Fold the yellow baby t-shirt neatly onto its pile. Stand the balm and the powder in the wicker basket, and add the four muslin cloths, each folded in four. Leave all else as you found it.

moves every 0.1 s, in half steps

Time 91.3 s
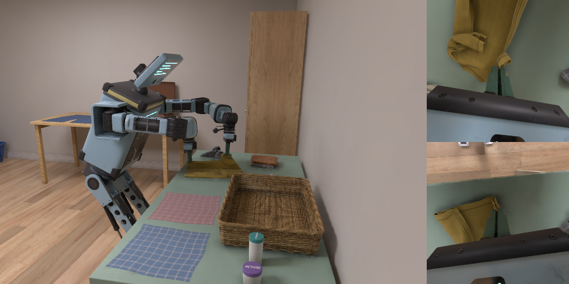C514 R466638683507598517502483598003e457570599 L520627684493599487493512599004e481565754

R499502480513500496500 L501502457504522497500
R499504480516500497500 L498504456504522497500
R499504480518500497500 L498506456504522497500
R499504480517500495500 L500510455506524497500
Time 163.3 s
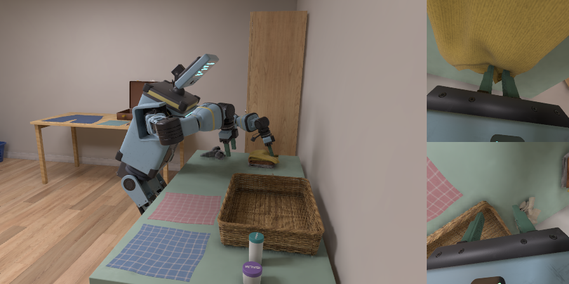C514 R522600608518596522542472586059e457561543 L593637716534594494510503599018e523591776

L496464501
L496454501500502500500
L494458503500502502506
L490458504501502504500
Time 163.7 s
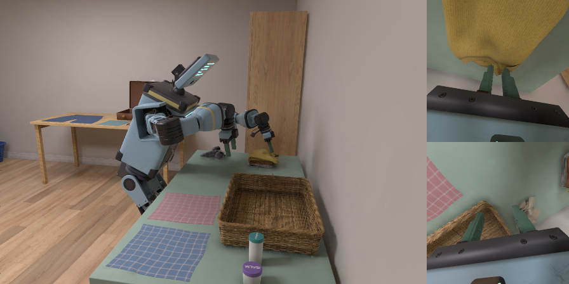C514 R522600608518596522542472586059e457561543 L592629716533594493511503599024e524588776

L485460505499502506506
L477460508499504506500
L471460511499504506506
L462462515499504506500
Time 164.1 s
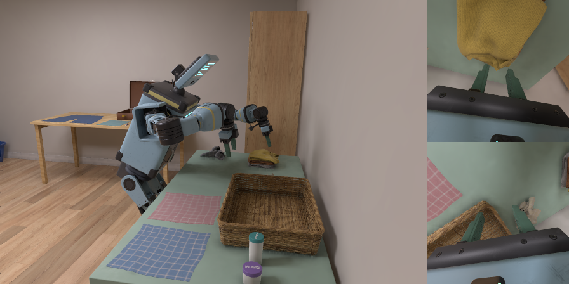C514 R522600608518596522542472586059e457561543 L588620717529595492513504599036e523584779

L454464518499504508506
L449464523499504508500e486480535
L444464526499504508506
L436464529499504508500
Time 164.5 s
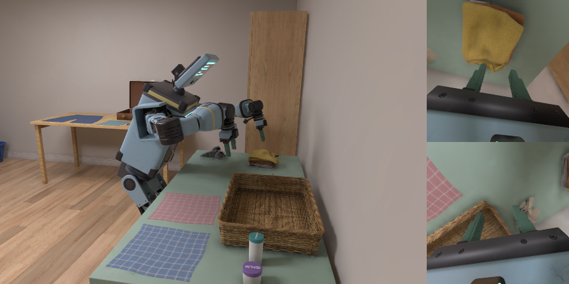C514 R522600608518596522542472586059e456561543 L577612722524597490516506599048e520581787

L428466531499504508506
L423464534499504508500
L419466536499504508506
L413466539497504509500
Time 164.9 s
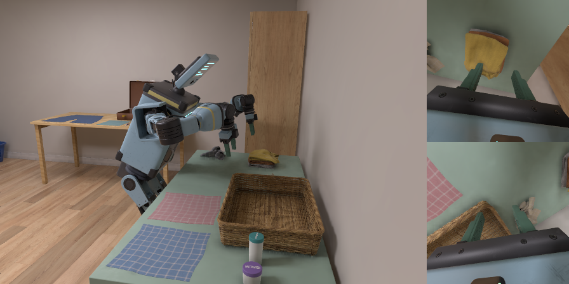C514 R522600608518596522542472586059e456561543 L561605729519598489519507598060e514579796

L415470539
L445482524499502504500
L479496508
L498502500501500504500
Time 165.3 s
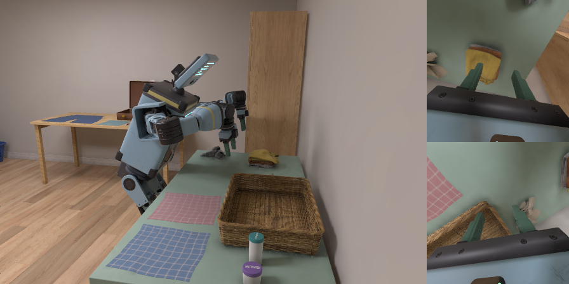C514 R522600608518596522542472586059e456561543 L549600734516598488520509598060e508577804

hold
hold
hold
B500499500
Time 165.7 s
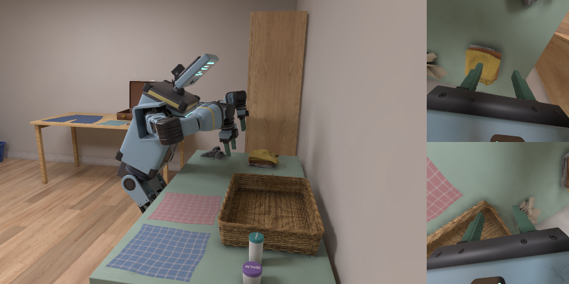C514 R522600608518596522542472586059e456561543 L549601734515598488520509598060e508577803

B500497500
B500494500
B499491500
B499489499
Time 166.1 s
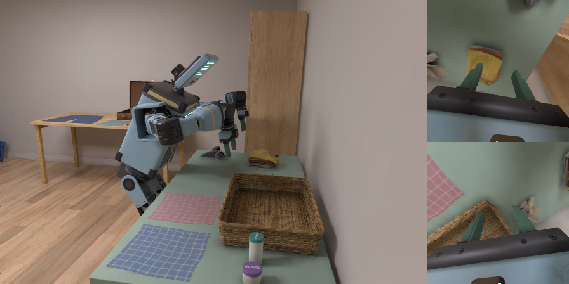C514 R522600606518596522542472587059e456561541 L548601732515598488520509598060e508577801

B499487499
B499484499
B498482500
B498480500
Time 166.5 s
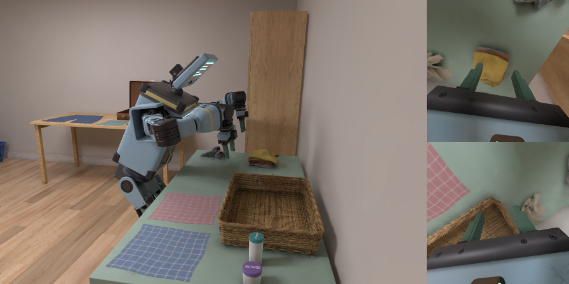C514 R520600599518596522542472586059e454561534 L547601725515598488520509598060e506577795

B498478499
B499475499
B498473499
B498472499
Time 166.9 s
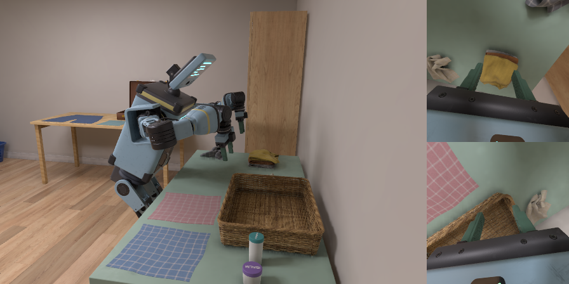C514 R517600589518596522542472586059e451561524 L544601715515598488520509598060e504577784

B498470499
B498468499
B497467499
B497466499
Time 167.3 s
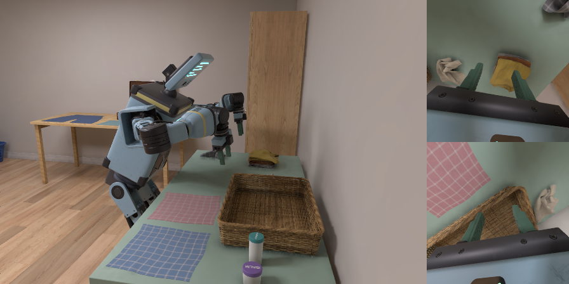C514 R514600575518596522542472586059e447561511 L541601701515598488520509597060e501577771

B497464499
B497463499
B497462499
B497461498
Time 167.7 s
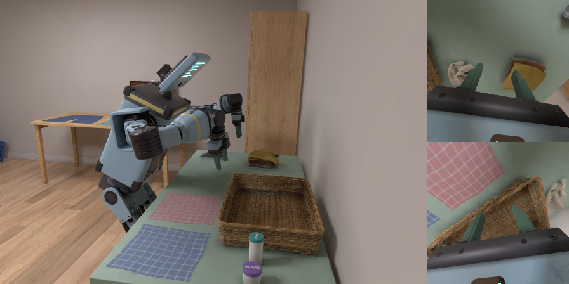C514 R509600559519596522543472586059e443561495 L537601686515598488521509597060e498577755

B497461498
B497460499
B497459499
B497459499
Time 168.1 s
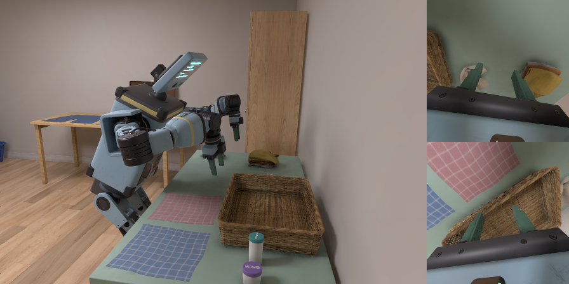C514 R505600542519596522543472586059e438561478 L533601668515598488521509597060e494577738

B497459498
B497460499
B497460499
B497460499
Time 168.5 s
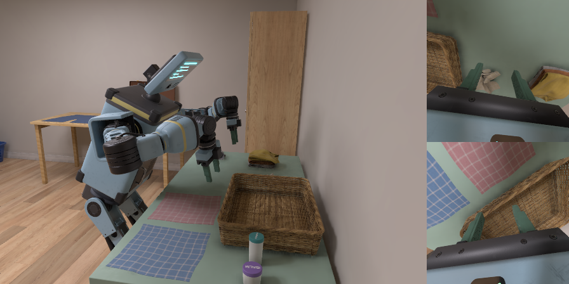C514 R500600525519596522543472586059e433561461 L529601651515598488521509597060e490577721

B497460498
B497461498
B497462499
B497463499
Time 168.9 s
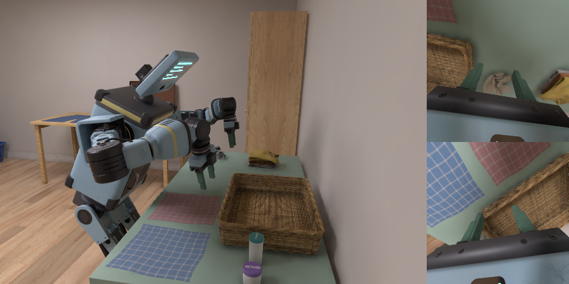C514 R495600508519596522544472585059e428561445 L525601634515598488522509597060e486577704

B497464499
B498465499
B498466499
B497468499
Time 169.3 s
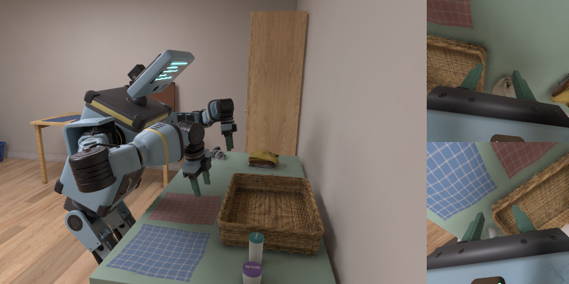C514 R491600493519596522544472585059e423561430 L521601619515598488522509597060e482577689

B497470499
B498472499
B498473499
L502500500 B498475499
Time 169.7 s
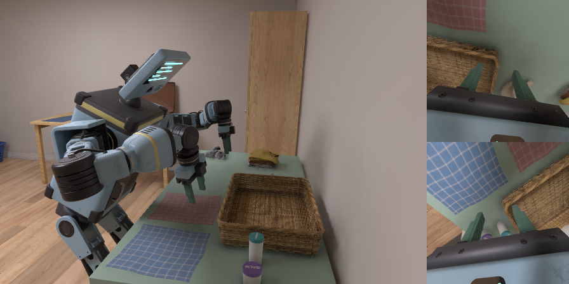C514 R487600481519596522544472585059e420561418 L517601607515598488523509597060e479577677

B498477499
B499479499
B499482499
B499484500
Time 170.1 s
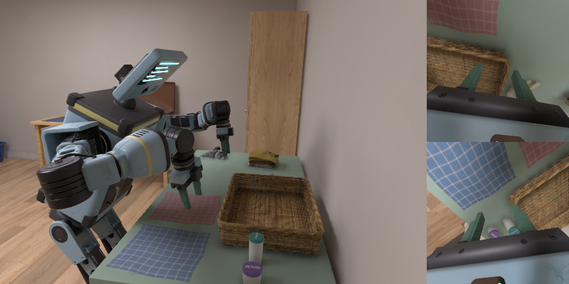C514 R484600472519596522544472585059e417561409 L515600597515598488523509597060e477577668

B499486500
B499488500
B499491499
B499494500
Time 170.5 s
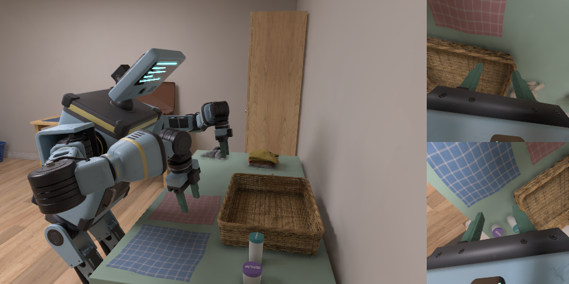C514 R483600467519596522545472585059e415561404 L514600592515598488523509597060e476577663

B500496500
hold
hold
hold
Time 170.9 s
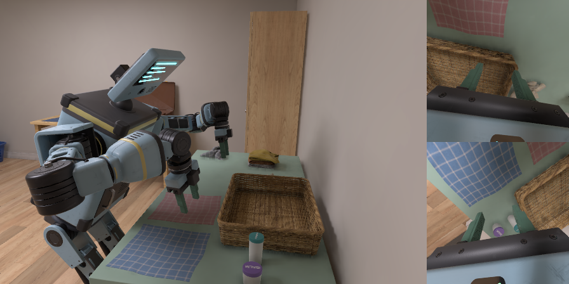C514 R483600466519596522545472585059e415561403 L514600591514598488523509597060e476577662

hold
hold
hold
R517502484503512504505
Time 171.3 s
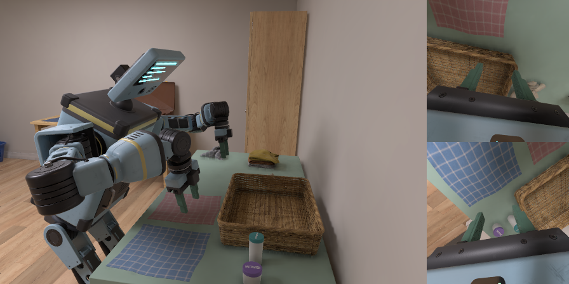C514 R483600466519596521545472585059e415561403 L514600591514598488523509597060e476577662

R534504468506524509508
R541508463506528511500
R542510465506530511503
R540512467508530509500
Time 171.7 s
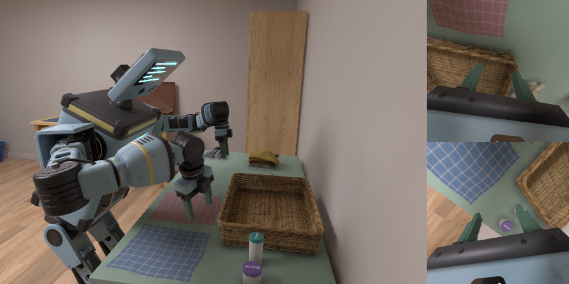C514 R492602458516596523564472571070e418561404 L514600591514598488523509597060e476577662

R538514468508530509503
R539514470506528511500
R539516472506528511503
R537520474506528509500
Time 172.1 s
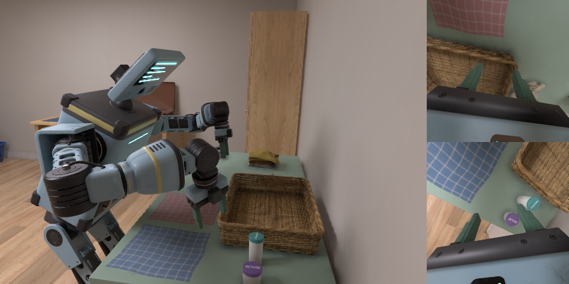C514 R500605452513596525580475554076e422563406 L514600591514598488523509597060e476577662

R538520476506530509503
R538520478506530509500e525500511
R539522480506528509503e523500512
R538522484506528509500
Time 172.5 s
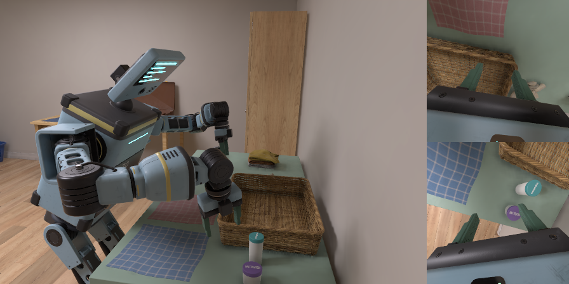C514 R508610447512596527591479535082e427564408 L514600591515598488523509597060e476577662

R538522486506528509504
R536526488506530511500
R536526488506530511500
R537526490506528511500
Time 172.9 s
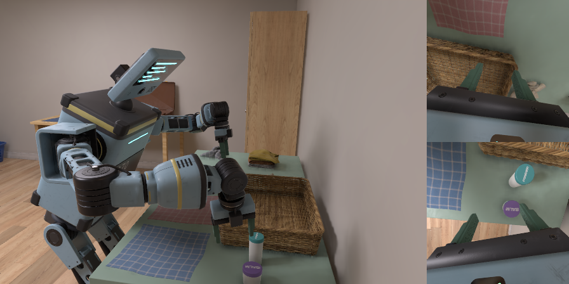C514 R516615444510595530598486513086e434566412 L514600591514598488523509597060e476577662

R537530492504528511500
R536534495502530512500
R534538495502530512500
R534542495502528512500
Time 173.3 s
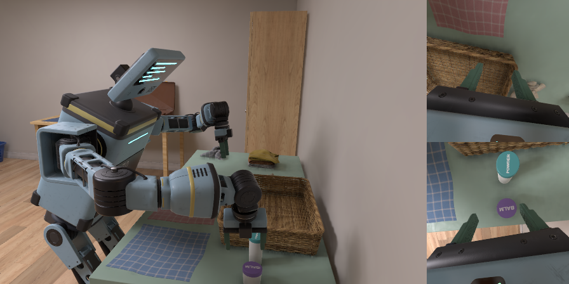C514 R524623443507595531599495491086e441568417 L514600591515598488523509597060e476577662

R532540495502526512500
R520524498502516508500
R506510499
hold
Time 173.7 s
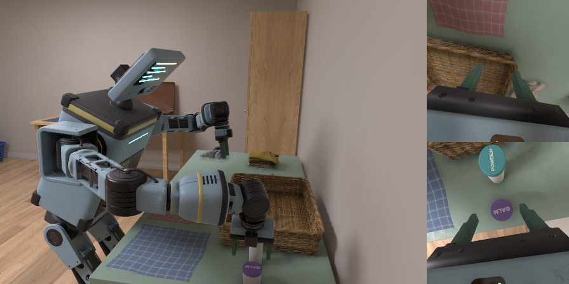C514 R527628443506595531598500481086e447571422 L514600591514598488523509597060e476577662

hold
R504518501498500500497
R511538502498500500495
R509548504
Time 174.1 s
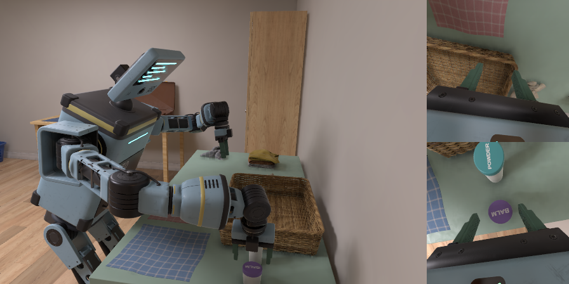C514 R528633443506595530598500482081e448573423 L514601591514598488523509597060e476577662

R507544503
R504540501
R501540504
R500538502
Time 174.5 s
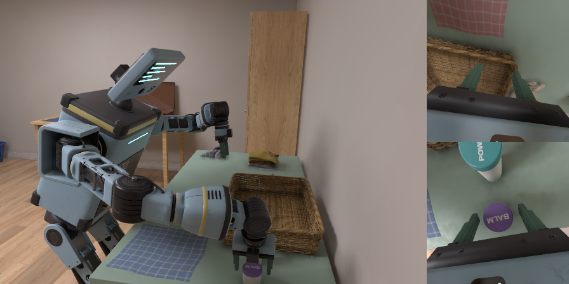C514 R529642444506595530598500482081e449577425 L514600591514598488523509597060e476577662

R500534500
R500520500
hold
hold
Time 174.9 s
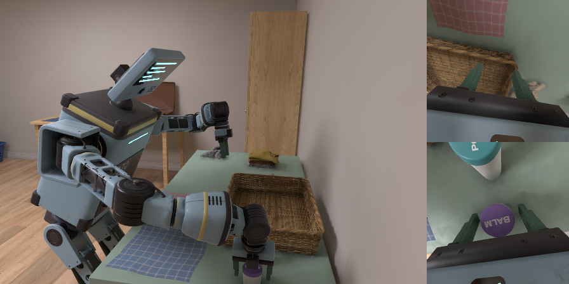C514 R529645444506595530598500482081e450579426 L514600591514598488523509597060e476577662

R500500500500502500495
R500500500
R500500500500500500495
R500500500500500500495
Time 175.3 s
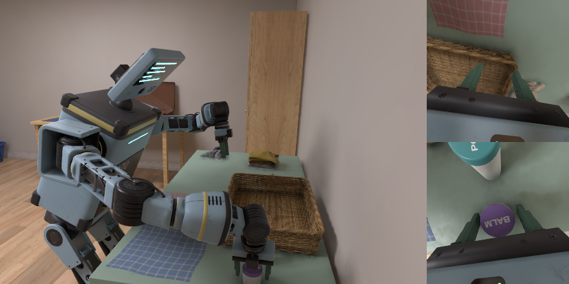C514 R529645444506595530598500481071e449579426 L514600591514598488523509597060e476577662

R500500500500500500495
R500500500500500500495
R500500500500500500495
R500500500500500500495
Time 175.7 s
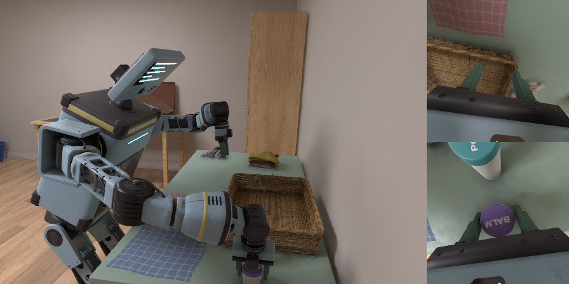C514 R529645444506595530598500481061e449579426 L514600591514598488523509597060e476577662

R500500500500500500495
R500500500500500500495
R500500500500500500495
hold
R500500500500500500495
R500500500500500500495
R500500500500500500504
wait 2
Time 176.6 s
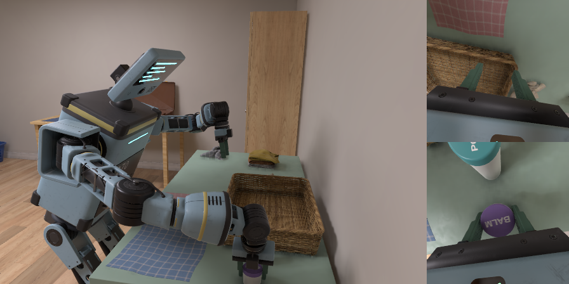C514 R529645444506595530598500481056e449579426 L514600591514598488523509597060e476577662

R500468500
R500438500
R500424500500498500500e494458489
R498430502
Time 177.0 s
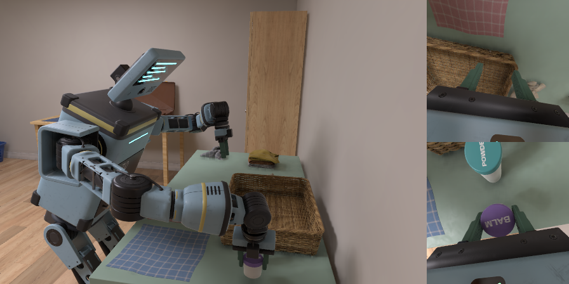C514 R529635444506595530598500481056e449574424 L514600591514598488523509597060e476577662

R499430504
R499430506
R500434510
R499438515
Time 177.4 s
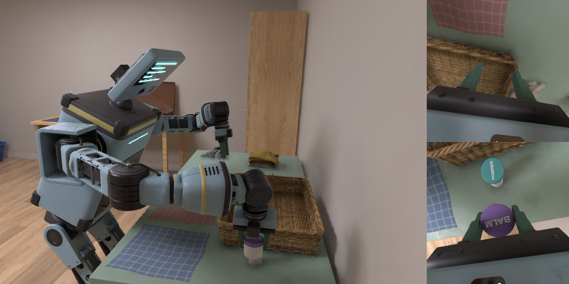C514 R529620445506595530598500482056e448567423 L514600591514598488523509597060e476577662

R500450520
R499464523
R500480531
R500490539
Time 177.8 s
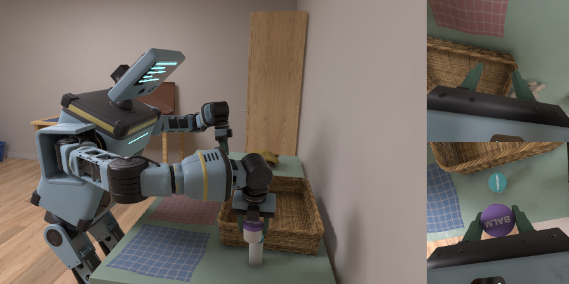C514 R529612450506595530598500482056e449564424 L514600591514598488523509597060e476577662

R500496551
R500496561
R502496571
R503496575e516490519
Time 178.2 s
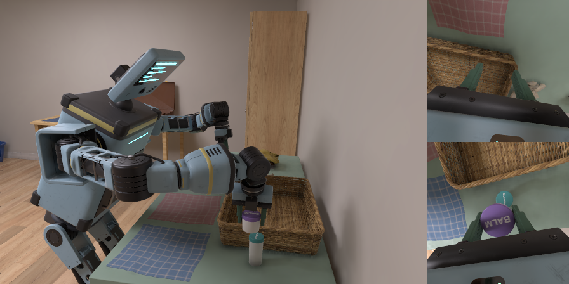C514 R529611463505595530598500482056e451563426 L514600591514598488523509597060e476577662

R504498577
R503498575
R504502577
R504506581
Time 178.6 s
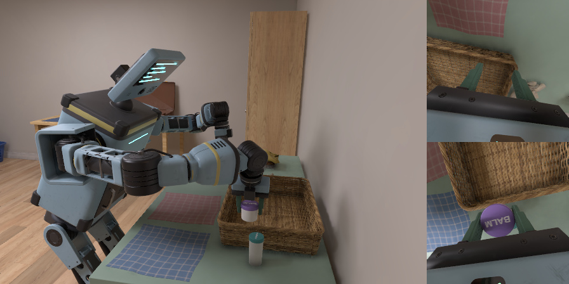C514 R530611479505595530598500482056e455562432 L514600591514598488523509597060e476577662

R507512582
R506514580
R506518566
R504522548
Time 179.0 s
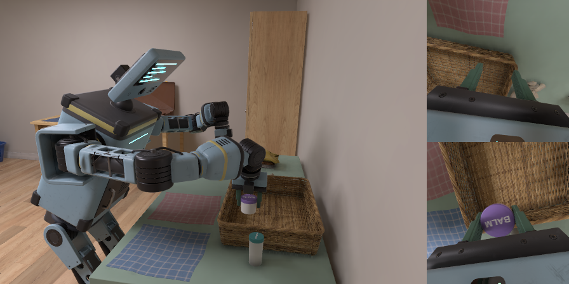C514 R531614496505595530598500482056e461564440 L514600591514598488523509597060e476577662

R501532526
R502542512
R501556504
R501568504
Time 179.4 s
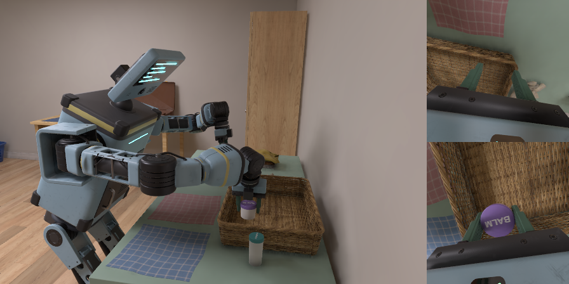C514 R531624500505595530598500482056e462568442 L514600591514598488523509597060e476577662

R500580502
R500580500e502534508
R498552500
hold
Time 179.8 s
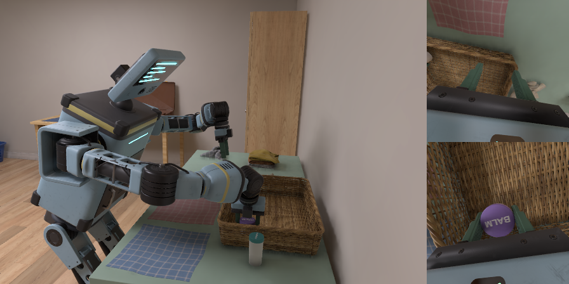C514 R531639500505595530598500482056e463575443 L514600591514598488523509597060e476577662

R500500500
hold
hold
R501502504
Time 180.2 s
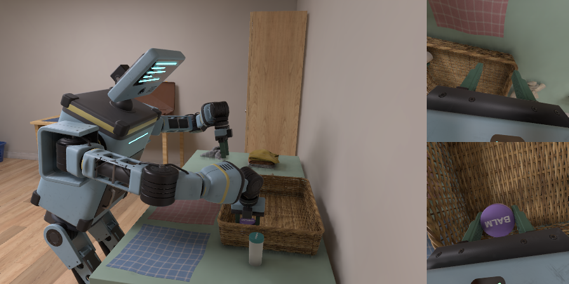C514 R531639500505595530598500482056e463575443 L514600591514598488523509597060e476577662

R504504507
R504506509500500498500
R504506509
R502508508
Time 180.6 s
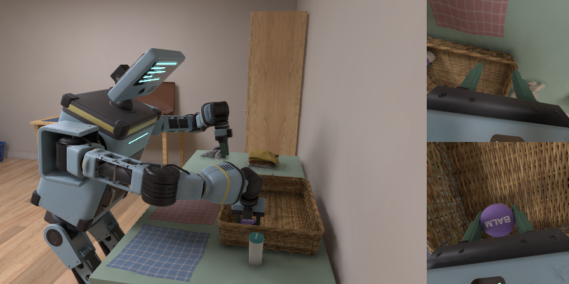C514 R532640502506595530598499482056e463576445 L514600591514598488523509597060e476577662

R501508506
R500508502
R500508500
R500508500
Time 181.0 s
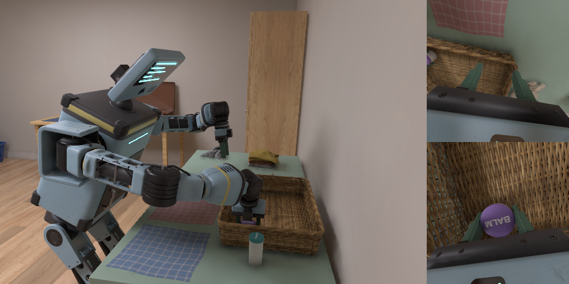C514 R532642503506595530598499482056e464577446 L514600591514598488523509597060e476577662

R500508500
R500508500
R500508500
R500500500
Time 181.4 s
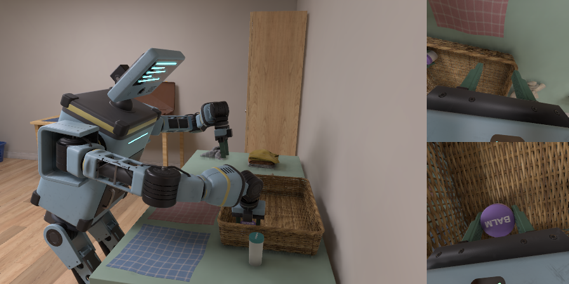C514 R532643503506595530598500482056e464578446 L513600591515598488523509597060e476577662

hold
hold
hold
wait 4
R500500500500502500522
